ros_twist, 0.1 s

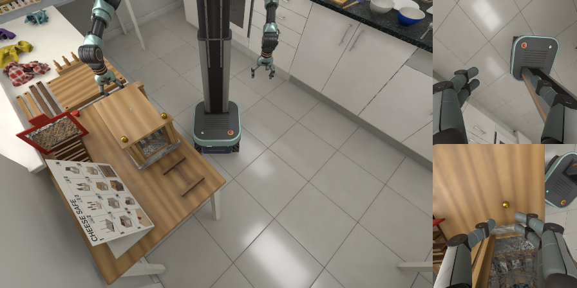R 364 -509 942, -1 0 -100, -54 84 0, 32, tips 0 -25 146, 12 24 146, -12 24 147. L 115 288 829, 0 0 -100, 1 -100 0, 90, tips 0 54 145, 12 -53 147, -12 -53 147. Base. Camera 1136 30 1734, -51 -2 -86, 0 100 -2

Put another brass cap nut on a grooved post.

right_twist: {linear: {x: -0.001, y: 0.004, z: -0.209}, angular: {x: 0.03, y: 0.03, z: 0.88}}
right_gripper: {position: 0.031}
right_thumb: {thumb_x: 0.000, thumb_y: 0.000, thumb_z: 0.000}
right_index: {index_x: 0.000, index_y: 0.000, index_z: 0.000}
right_middle: {middle_x: 0.000, middle_y: 0.000, middle_z: 0.000}
left_twist: {linear: {x: 0.000, y: 0.000, z: 0.000}, angular: {x: 0.00, y: 0.00, z: 0.00}}
left_gripper: {position: 0.090}
left_thumb: {thumb_x: 0.000, thumb_y: 0.000, thumb_z: 0.000}
left_index: {index_x: 0.000, index_y: 0.000, index_z: 0.000}
left_middle: {middle_x: 0.000, middle_y: 0.000, middle_z: 0.000}
cmd_vel: {linear: {x: 0.000, y: 0.000}, angular: {z: 0.00}}
